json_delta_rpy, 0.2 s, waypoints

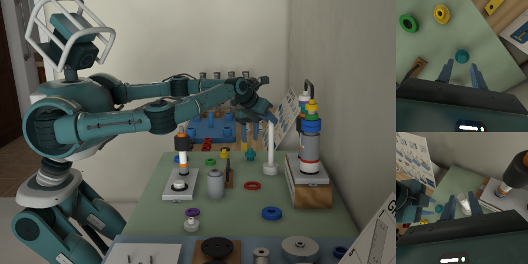R 689 106 204, 57 47 -67, 63 -77 0, 30. L 620 236 93, 0 0 -100, 87 50 0, 40. Base. Camera 577 -1297 596, -10 95 -29, 99 9 -5

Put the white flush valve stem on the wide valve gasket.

{"right": {"position": {"x": 1.5, "y": 0.5, "z": -22.9}, "rotation": {"roll": 0.3, "pitch": 0.1, "yaw": -0.3}, "grip": 0.00}, "left": {"position": {"x": 0.2, "y": -0.2, "z": 0.5}, "rotation": {"roll": 0.2, "pitch": -0.2, "yaw": -0.2}}, "base": {"forward": 0.5, "left": -0.7, "turn_left": 0.0}}
